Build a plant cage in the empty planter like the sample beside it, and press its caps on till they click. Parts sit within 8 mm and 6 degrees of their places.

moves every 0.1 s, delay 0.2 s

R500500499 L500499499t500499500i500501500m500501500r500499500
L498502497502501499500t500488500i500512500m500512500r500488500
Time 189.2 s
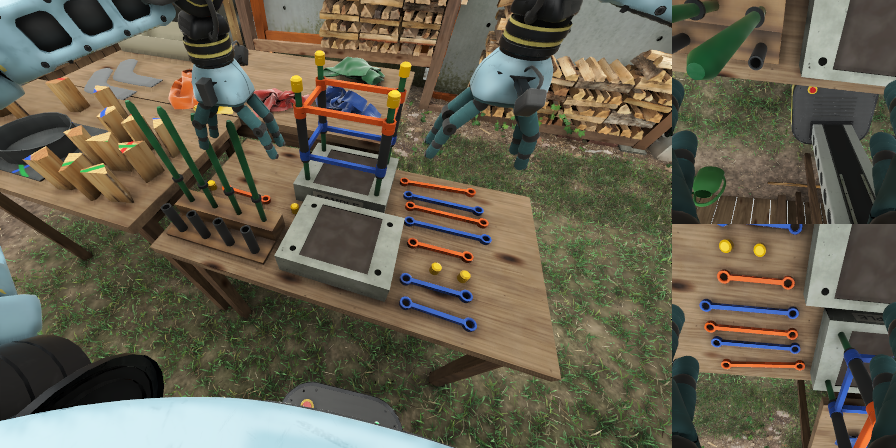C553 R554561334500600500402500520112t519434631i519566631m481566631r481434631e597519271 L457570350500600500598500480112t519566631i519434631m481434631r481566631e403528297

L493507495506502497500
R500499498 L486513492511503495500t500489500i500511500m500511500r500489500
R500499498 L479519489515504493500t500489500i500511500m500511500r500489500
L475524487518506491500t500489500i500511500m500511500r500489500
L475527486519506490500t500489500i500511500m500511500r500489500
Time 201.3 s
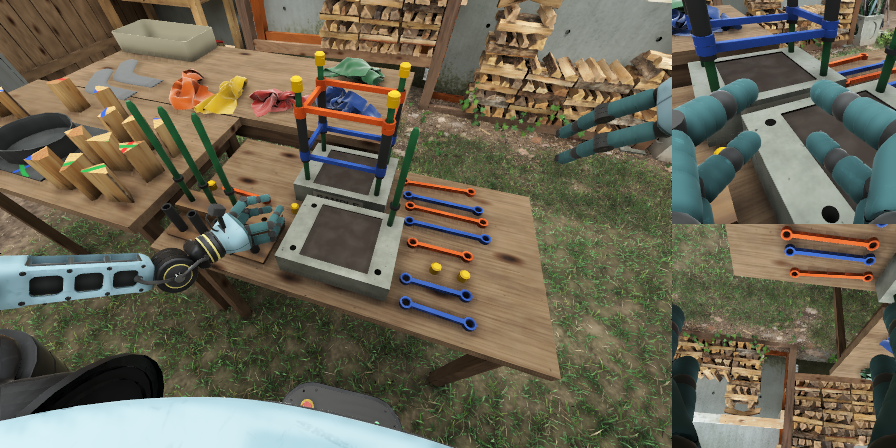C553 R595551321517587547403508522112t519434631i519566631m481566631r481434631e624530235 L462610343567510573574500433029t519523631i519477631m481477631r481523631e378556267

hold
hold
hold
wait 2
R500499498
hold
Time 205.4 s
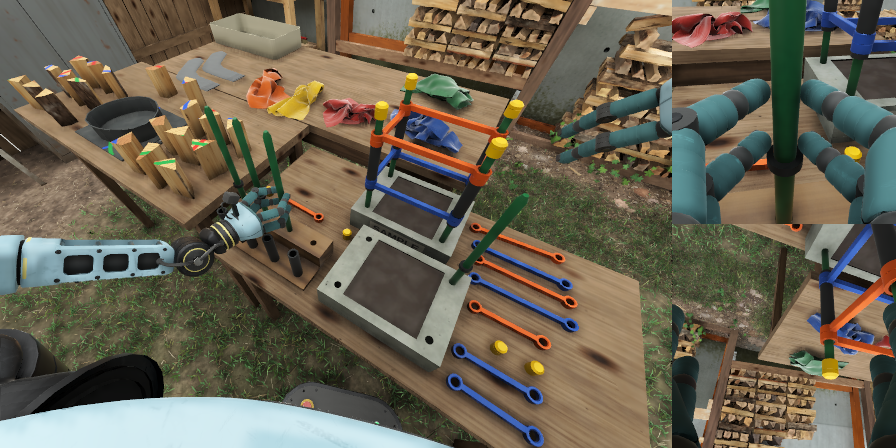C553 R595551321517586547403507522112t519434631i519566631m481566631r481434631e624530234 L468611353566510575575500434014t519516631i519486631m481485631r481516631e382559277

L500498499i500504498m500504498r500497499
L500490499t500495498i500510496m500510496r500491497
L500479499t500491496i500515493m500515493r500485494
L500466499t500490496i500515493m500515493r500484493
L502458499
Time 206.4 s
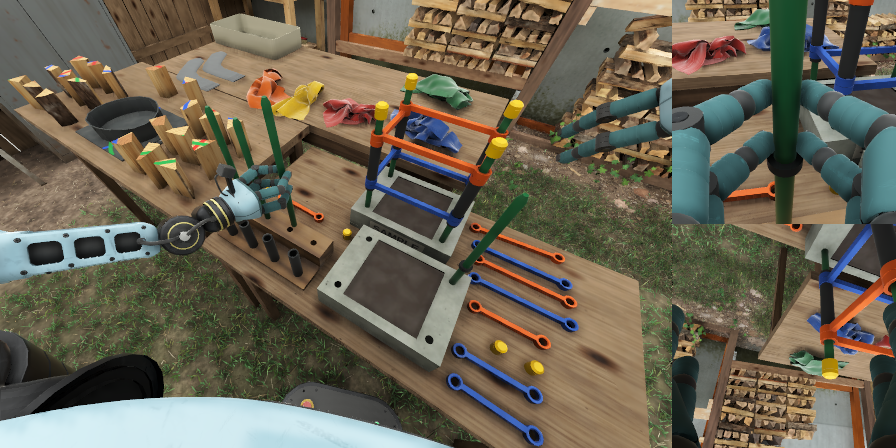C553 R595551321517586547403507522112t519434631i519566631m481566631r481434631e624530234 L475593352570510571571500430009t519514630i519488630m481488631r481514631e380555273

L560495493501512500500
L560497491500512500500
L559500490500513500500
L555502490500513500500
L549505490500512500500
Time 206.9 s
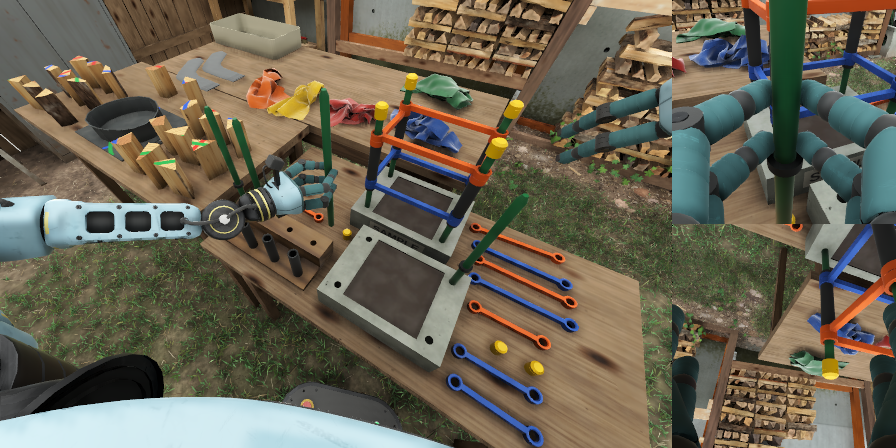C553 R595551320517587547403507522112t519434631i519566631m481566631r481434631e624530234 L501591349582510557557500418009t519514630i519488630m481488631r481514631e391557290

L537505492500509500500
L525505494500506500500
L513503496
L505501497
hold
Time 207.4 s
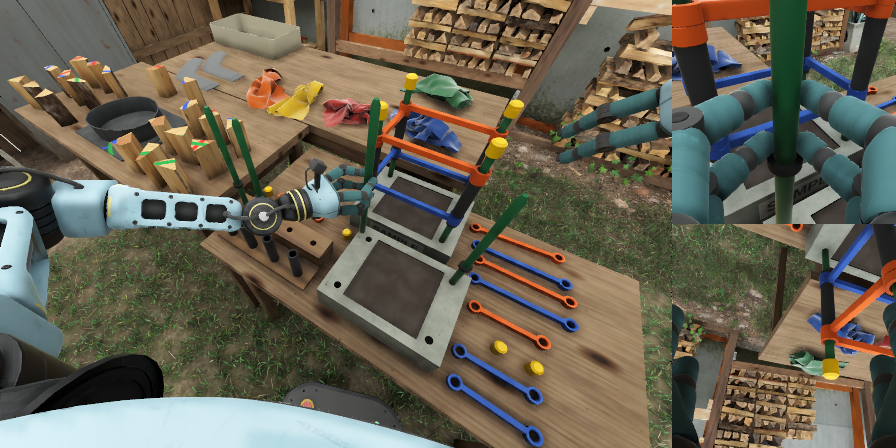C553 R595551320517587547403507522112t519434631i519566631m481566631r481434631e624530234 L517593346588510546546500411009t519514630i519488630m481488631r481514631e400560299

hold
hold
L504500496
L508501492499500501500
L510502490499500502500
L508502492
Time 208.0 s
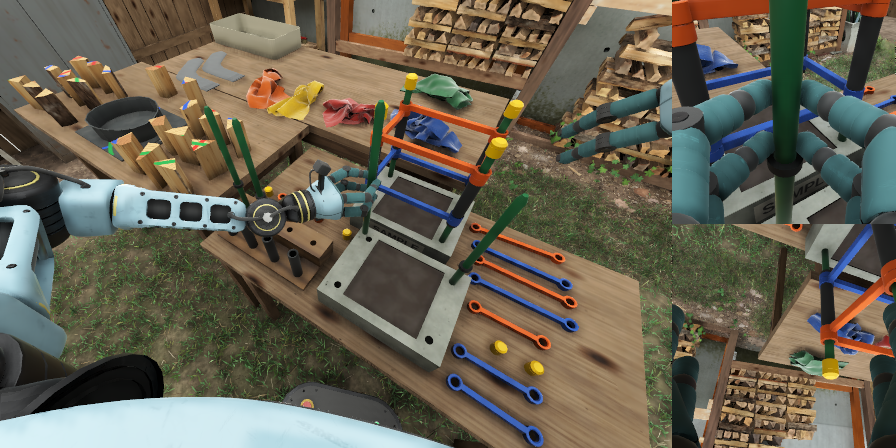C553 R595551320517587547403507522112t519434631i519566631m481566631r481434631e624530234 L519593344588510546546500411009t519514630i519488630m481488631r481514631e401559301

L505504495
L502506497
L500508498
L499507499
L499505499
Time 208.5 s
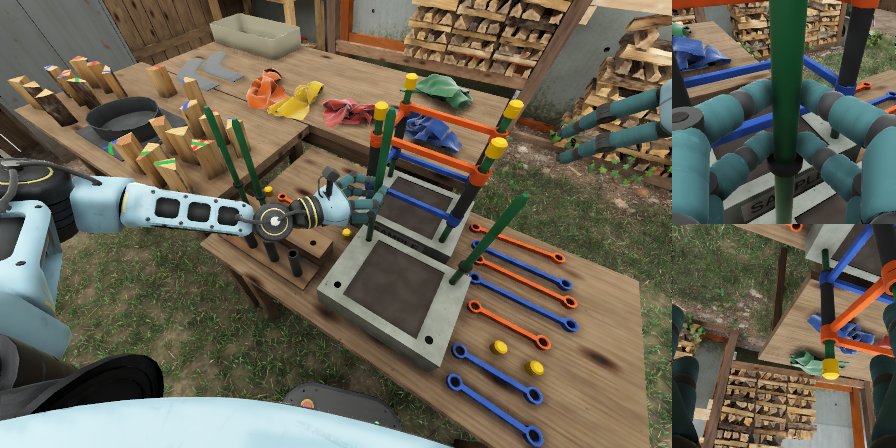C553 R595551320517587547403507522112t519434631i519566631m481566631r481434631e624530234 L521596343588512546546500411009t519514630i519488630m481488631r481514631e404560302

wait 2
L500499499
hold
L500501499
L499509499
L499518499i500513495e506509502
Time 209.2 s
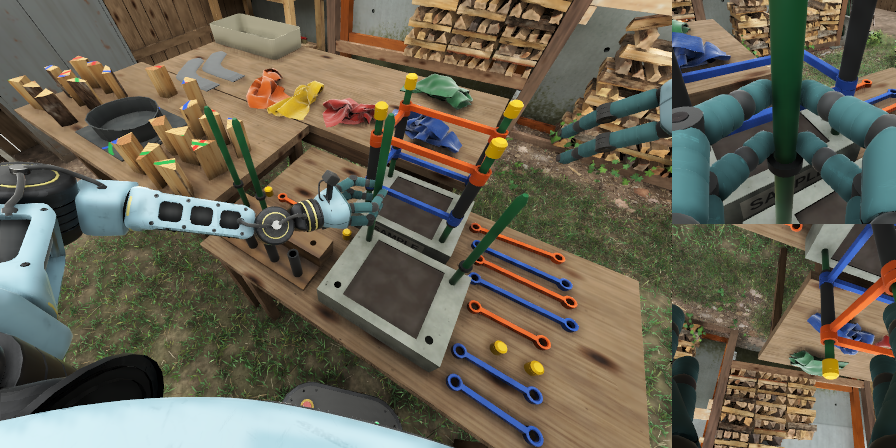C553 R595551320517587547403507522112t519434631i519566631m481566631r481434631e624530234 L521597343588512546546500411009t519514630i519488630m481488631r481514631e404561302

L499527499
L500530499
L499527499
L499520499
L499511499
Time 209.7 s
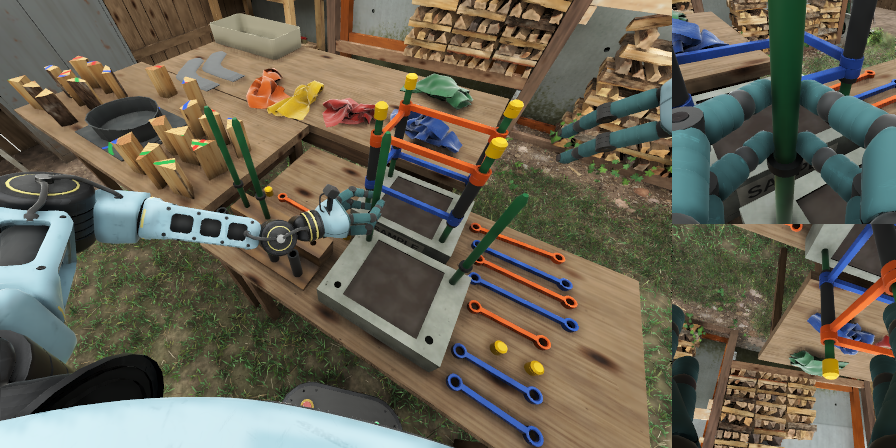C553 R595551320517587547403507522112t519434631i519566631m481566631r481434631e624530234 L521609343588512546546500411009t519514630i519488631m481488631r481514631e406566302

hold
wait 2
Lt500495498i500507497m500508497r500492497
L497499498t499500500i500499500m500501500r500501500
L489498493t500502500i500498500m500498500r500502500
L478497489t500504500i500496500m500496500r500504500
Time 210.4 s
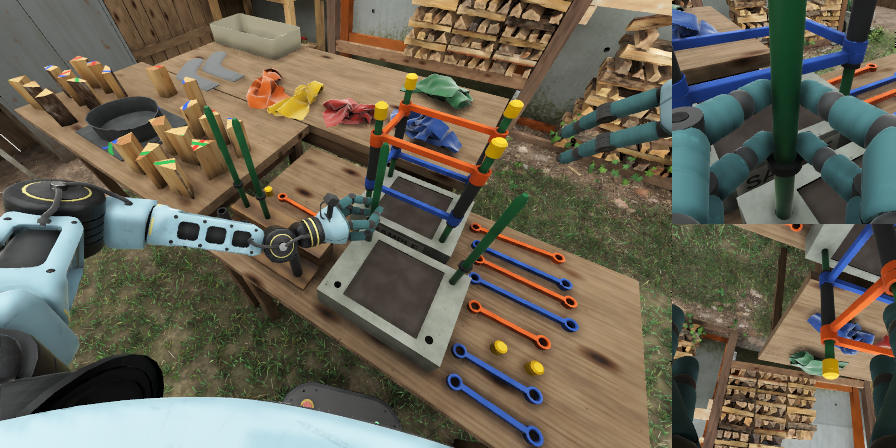C553 R595551320517587547403507522112t519434631i519566631m481566631r481434631e624530234 L520611343588512546546500411012t518515631i519487631m481486631r481516631e407568302

L462496486500498500500t500508500i500491500m500491500r500508500
L449496486500494500500t500507500i500491500r500506500
L440497493500489499500i500494500m500494500r500504500
L436499501501485499500
L435500507501483499500
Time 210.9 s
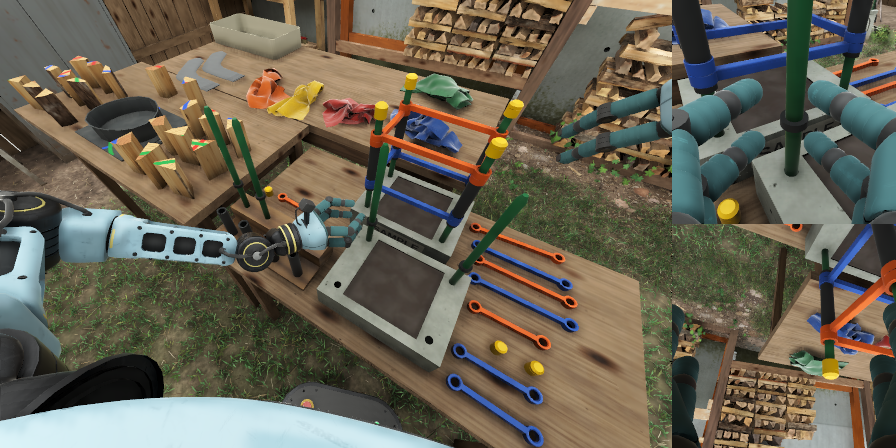C553 R595551320517586547403507522112t519434631i519566631m481566631r481434631e624530234 L504610338585512551552500414029t518523631i519478631m481478631r481522631e394565292

L435500510501482499500
L435500512501482499500
L435500514501481500500
L435500516501481500500
L436500518501481499500
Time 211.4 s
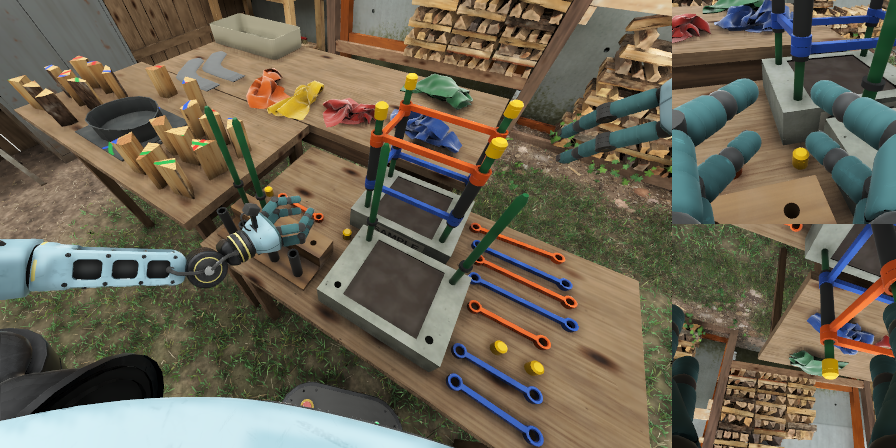C553 R595551321517587547403507522112t519434631i519566631m481566631r481434631e624530234 L476610343569511572572500431030t518523631i519477631m481477631r481523631e382560275

L440501518500482499500
L445501517500483499500
L457501514501486500500
L470500510501490500500
L483500505
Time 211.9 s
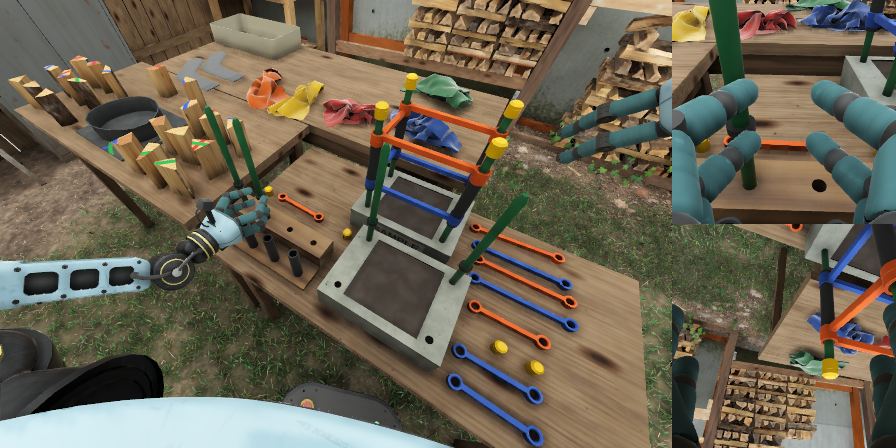C553 R595551321517587547403507522112t519434631i519566631m481566631r481434631e624530234 L449610352547510588588500452030t518523631i519477631m481477631r481523631e378556266

hold
L498499500
hold
hold
hold
hold
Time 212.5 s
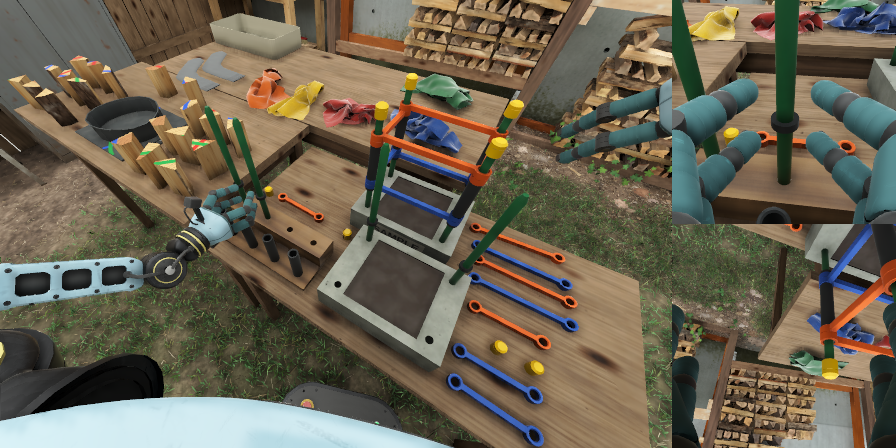C553 R595551321517587547403507522112t519434631i519566631m481566631r481434631e624530234 L446610353544510589589500455030t518523631i519477631m481477631r481523631e378555265

hold
L504501506
L509502513
L512502520
L512502522t500496500i500505500m500505500r500496500
L511501520e508505520
L509501515i500505500m500505500r500496500
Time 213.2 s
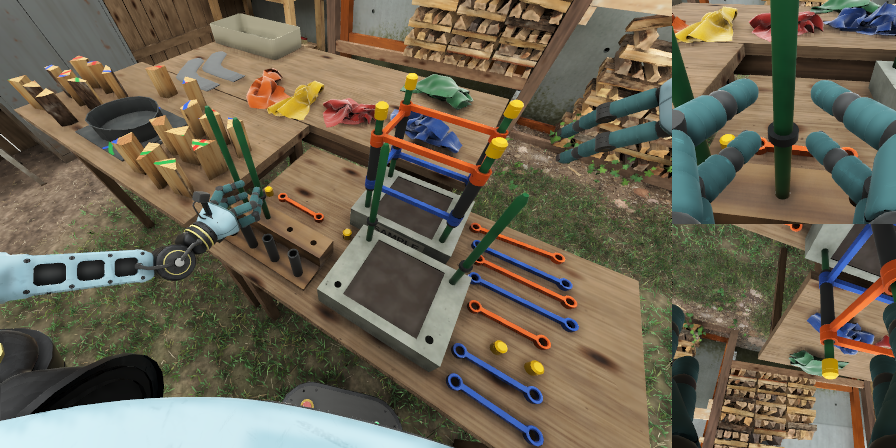C553 R595551321517587547403507522112t519434631i519566631m481566631r481434631e624530234 L449611359545510589589500455028t518522631i519478631m481478631r481522631e380558271

L505500509t500496500i500505500m500505500r500496500
Li500505500m500505500r500496500
Lt500496500i500505500m500505500r500496500
Lt500496500i500505500m500505500r500496500
Li500504500m500502500r500498500
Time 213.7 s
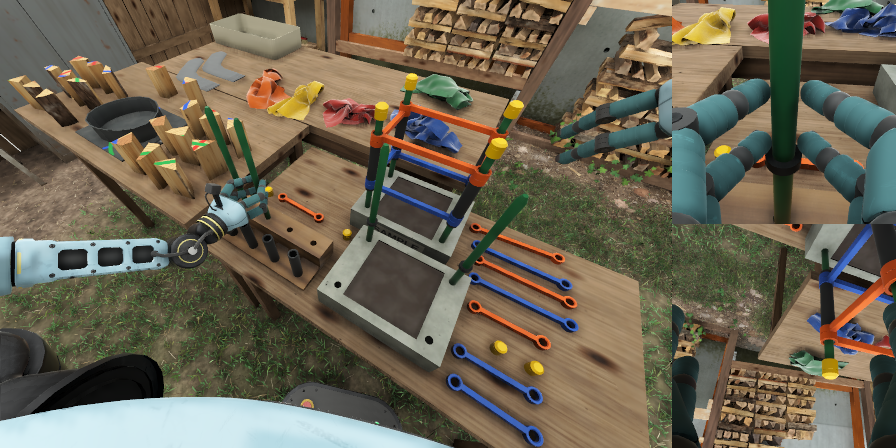C553 R595551321517586547403507522112t519434631i519566631m481566631r481434631e624530234 L452612363544510589589500455015t518516631i519486631m481485631r481516631e382559275

L500497499t500499499i500504498m500505498r500496498
L500488499t500495498i500510495m500511495r500490496
L500475499t500491496i500516492m500516492r500485493
L501461498t500490496m500516493r500484493
L505453496500502500500i500514494
L520459487500507500500
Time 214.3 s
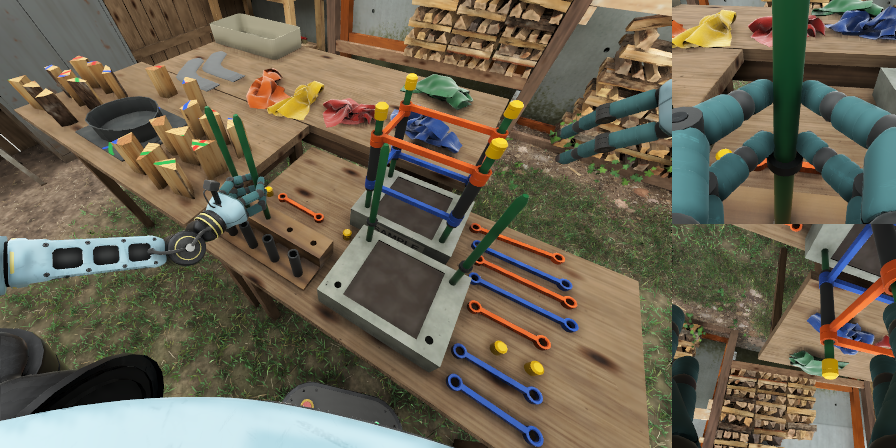C553 R595551321517587547403507522112t519434631i519566631m481566631r481434631e624530234 L452605363544510589590500456010t518515630i519489630m481488630r481515630e380557271

L536470477501512500500r500485494
L549482469501516500500
L555489465501518500500
L557492464500519499500
L558493463500519499500
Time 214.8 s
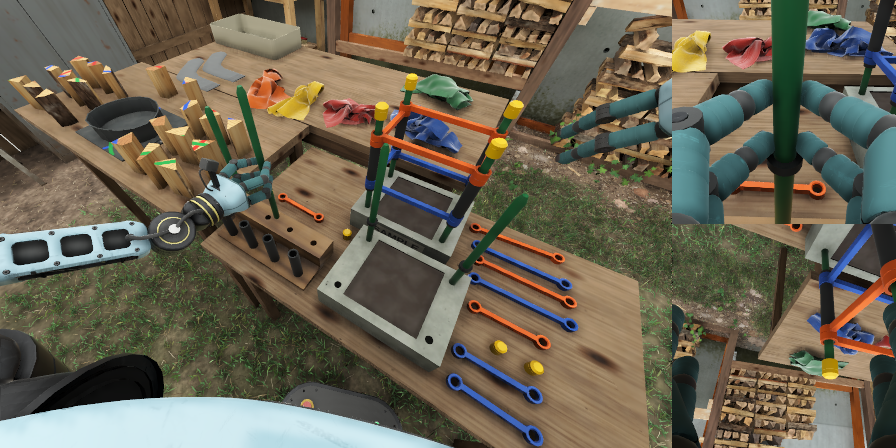C553 R595551321517587547403507522112t519434631i519566631m481566631r481434631e624530234 L464593355556510582582500443010t518515630i519488630m481488631r481514630e379555269

L557494462500519500500
L557494461500519500500e512505526
L556493460500519500500
L555494459500519500500
L554494458500519500500
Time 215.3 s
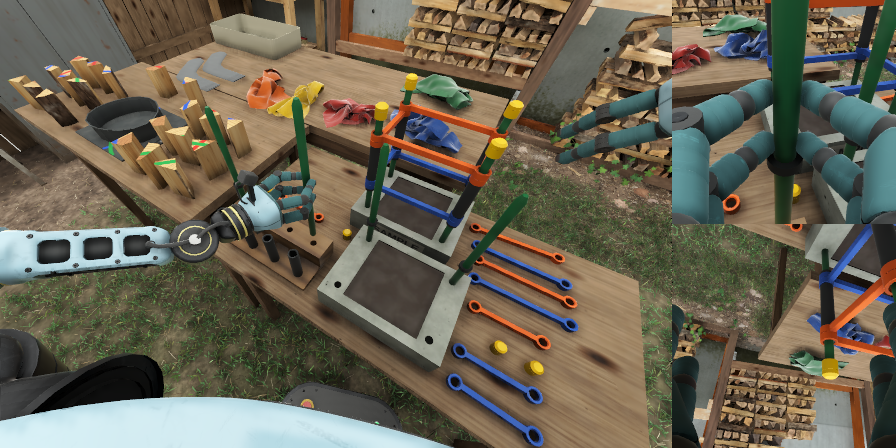C553 R595551321517587547403507522112t519434631i519566631m481566631r481434631e624530234 L490590339577510563564500423010t518515630i519488630m481488631r481514630e383557278

L552495456500520500500
L551495455500520500500
L550495454500519500500
L550495453500519500500
L550495453500519500500e540500537
